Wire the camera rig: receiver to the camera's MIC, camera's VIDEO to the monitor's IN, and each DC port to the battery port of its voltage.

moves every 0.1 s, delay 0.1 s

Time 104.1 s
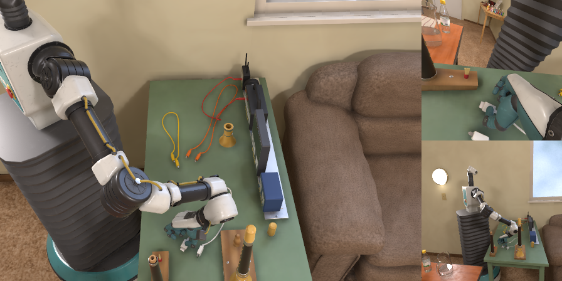C549 R479790393481595476410493543018t517524606i517570608m506543574r490540566l478539559e451700382

R492500504
R492499504
R493499503
R496498502t500500501
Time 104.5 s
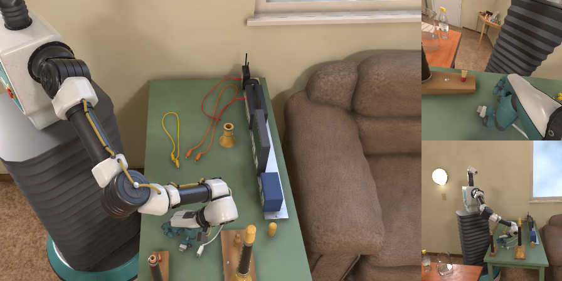C549 R476790394477595478410488542018t517524606i517570608m506543574r490540566l478539559e450700382

R499492501
R502486501
R512483505498500496500
R522485510496500493500
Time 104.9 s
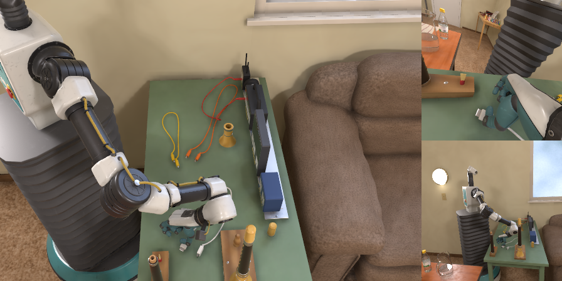C549 R478787395479595477410490542018t517524607i517570608m506543574r490540566l478539559e453694380

R523488510496500492500
R518492508497500494500
R510495504
R504497502
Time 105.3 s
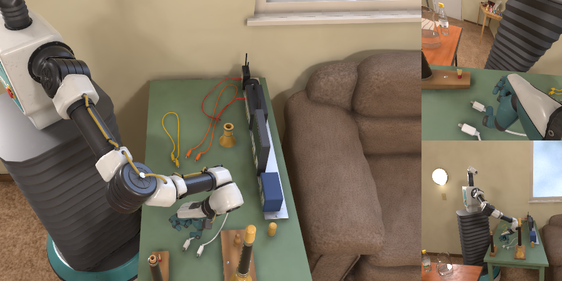C549 R485784398487595473409499542018t517524607i517570608m506543574r490540566l478539559e455693382

hold
hold
hold
R501502491501503502500t500505500i500495500
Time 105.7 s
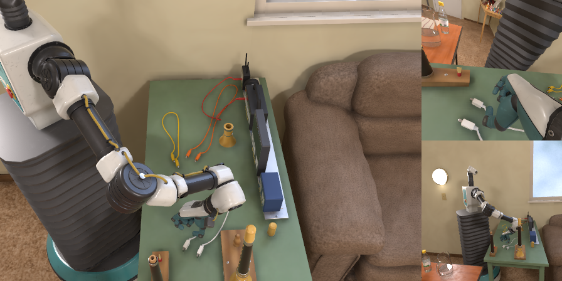C549 R486783398487595473409499542018t517524607i517570608m506543574r490540566l478539559e455693382

R502505484502505504500
R501505487502504504500i500495500
Ri500495500
R499498500t500501500i500495500
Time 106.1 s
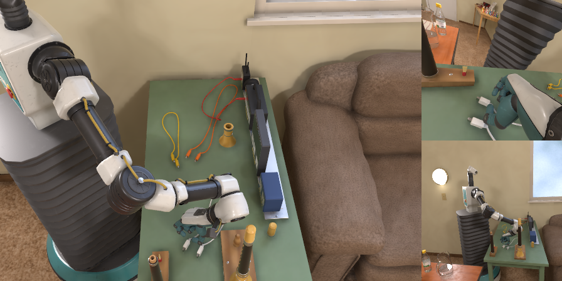C549 R487786393481595477412494547010t517529607i518564608m506543574r490540566l478539559e454699384

Rt501502500i501495500
Rt501503500i501495500
Rt500504500i501495500
Rt500504500
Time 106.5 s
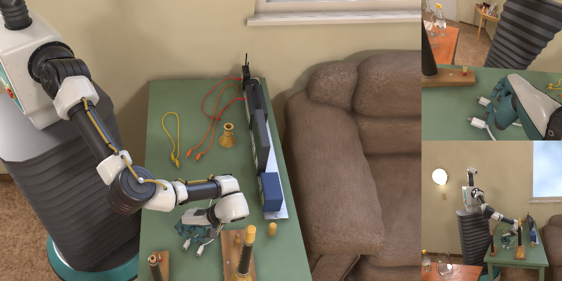C549 R486786393481595476412494547004t518532607i519558608m506543574r490540566l478539559e454698383

Rt500504500i500498500
hold
R499499500t500503500
R500504496501501501500t500501500
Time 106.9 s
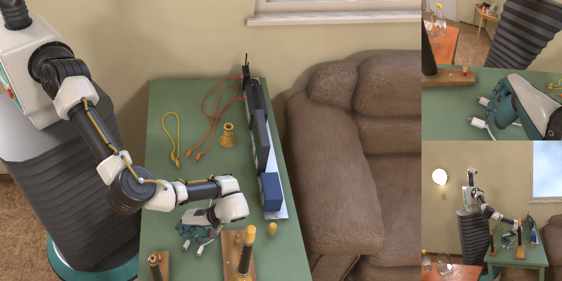C549 R486786393481595476412494547000t518536607i519556608m506543574r490540566l478539559e454699383

R501509493502502502500t500501498i500497498
R500508495t500502500i500499500
R499504499500500501500t500502499i500497499
R497499502t500499500i500501500
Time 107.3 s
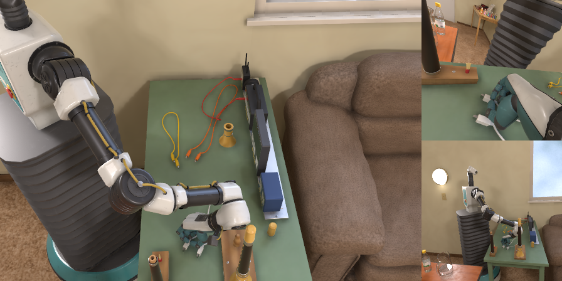C549 R487789391479595478413491548000t518538606i519554607m506543574r490540566l478539559e453705386

R495498503t499500500i500501501
R494498503
R495498503t500501500
R495499503
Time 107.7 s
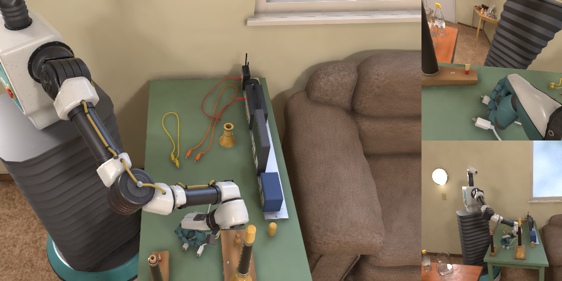C549 R485789392479595478413492548000t517537606i519555608m506543574r490540566l478539559e453703385

R495500503i499501501
R494501503i499502501
R494502504
R495503503499501498500t500502500
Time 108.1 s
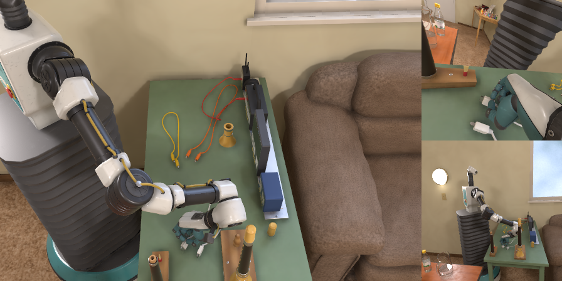C549 R483789393479595478412492548000t518538606i518557608m506544574r490540566l478539559e452702384

R496504503498501496500t500501500
Rt500503499i501494497m500500499r501500499l501501499
R499500501t500503498m500500497r500500497l501501498
R500499501t500503498i501495497r500500497l501500497
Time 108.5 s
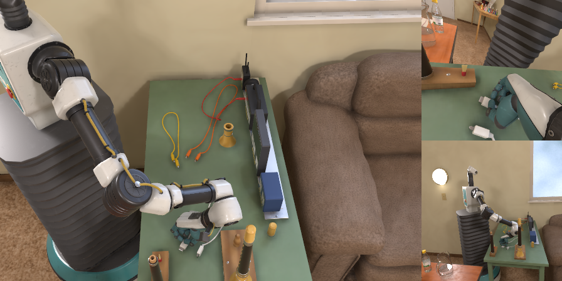C549 R483791393482595476413495548000t518540605i519554606m506543573r490540565l479539558e451701383

Rt500498501i500502501m500500502r500500501l500500501
Rm500500502
Rm500500502l500500502
Rm500500501r500500501l500500501
